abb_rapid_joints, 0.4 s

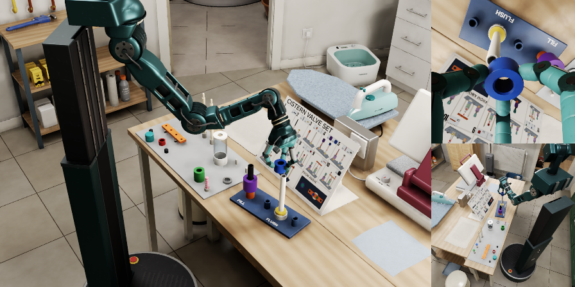R joints -5 31 86 -27 -87 -140, 584 -2 250, -1 0 -100, -76 65 1, 38, tips 0 -27 152, 25 14 152, -23 13 152. Torso joints 836. Base. Camera 620 -1556 1431, -14 80 -58, 99 16 -1
MoveAbsJ [-5.4,30.6,86.3,-27.1,-87.2,-140.4], vmax, fine, tool0;
g_MoveTo 38.4;
Set_thumb [0.0,-27.2,151.9];
Set_index [24.9,14.4,151.9];
Set_middle [-23.0,13.3,151.9];
Set_torso [835.9];
Set_base [0.0,0.0,0.0];

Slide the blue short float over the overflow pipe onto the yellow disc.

MoveAbsJ [-4.0,32.0,82.0,-27.2,-84.1,-139.3], vmax, fine, tool0;
g_MoveTo 23.9;
Set_thumb [0.0,-17.8,148.9];
Set_index [11.3,6.2,146.5];
Set_middle [-10.0,8.3,146.9];
